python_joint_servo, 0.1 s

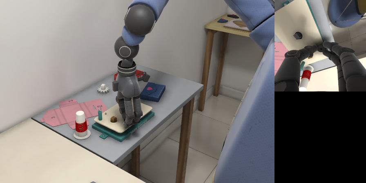R joints 130 5 -110 124 -54 25 57, 501 134 62, 0 0 -100, -88 47 0, 16, tips 0 -20 176, 15 18 177, -15 19 178. Torso joints 443. Camera -22 822 653, 50 -71 -49, -82 -58 1
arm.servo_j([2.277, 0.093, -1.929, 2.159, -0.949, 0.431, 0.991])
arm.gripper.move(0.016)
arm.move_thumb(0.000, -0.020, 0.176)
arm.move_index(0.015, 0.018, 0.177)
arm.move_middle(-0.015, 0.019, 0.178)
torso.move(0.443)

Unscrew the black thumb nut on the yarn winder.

arm.servo_j([2.306, 0.079, -1.958, 2.160, -0.907, 0.437, 0.574])
arm.gripper.move(0.001)
arm.move_thumb(0.000, -0.008, 0.171)
arm.move_index(0.015, 0.008, 0.174)
arm.move_middle(-0.015, 0.009, 0.174)
torso.move(0.444)
